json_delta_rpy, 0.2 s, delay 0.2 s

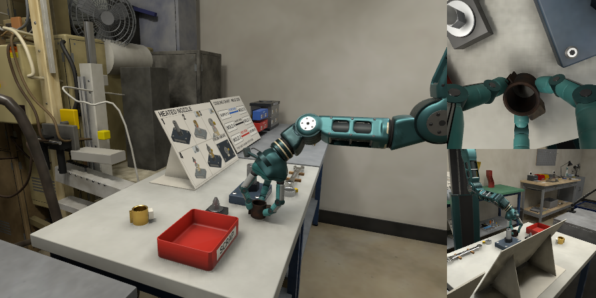R 478 196 37, 22 10 -97, -53 -82 -20, 36, tips 0 -26 152, 23 14 152, -23 13 152. Base. Camera 47 780 369, 68 -70 -24, -72 -70 0

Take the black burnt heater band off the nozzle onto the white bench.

{"arm": {"grip": 0.15}}
